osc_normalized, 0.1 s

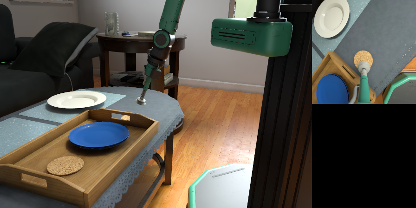R 407 319 537, 26 24 -94, -2 -97 -25, 40. Camera -578 700 891, 86 -39 -32, -41 -91 2

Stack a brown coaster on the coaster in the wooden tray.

[0.000, 0.000, 0.000, 0.000, 0.000, 0.000, -1.00]
